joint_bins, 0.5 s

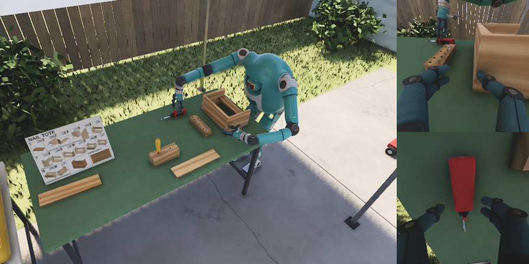R joints 88 35 -34 45 56 -87 -71, 707 -224 62, 18 7 -98, 0 100 8, 67, tips 0 -43 146, 12 41 147, -12 41 147. L joints 44 56 -23 84 133 -64 2, 521 170 75, 11 -96 -25, -99 -10 -4, 50, tips 0 34 145, 12 -33 146, -12 -33 146. Torso joints 422. Base. Camera 1548 1187 1359, -44 -58 -68, -82 56 5

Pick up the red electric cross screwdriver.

134 131 130 132 129 118 130 133 128 129 128 128 128 128 128 128 128 128 128 128 128 128 128 128 102 128 128 128 128 128 128 128 128 128 128 128 128 128
